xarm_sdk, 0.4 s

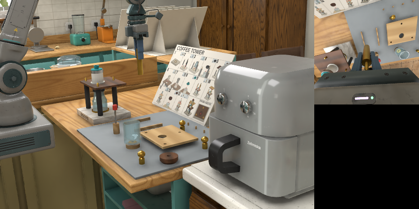R 540 -66 1171, 1 0 -100, -14 -99 0, 21. Base. Camera -154 -1482 1422, 46 85 -27, 87 -48 -5
arm.set_servo_cartesian([540.5, -65.9, 1171.2, 179.9, -0.7, -8.3])
arm.set_gripper_position(164)
base.move(0.0, 0.0, 0.0)

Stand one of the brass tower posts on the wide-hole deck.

arm.set_servo_cartesian([490.9, 45.0, 1216.8, 179.9, -0.6, 6.0])
arm.set_gripper_position(4)
base.move(0.0, 0.1, 0.0)
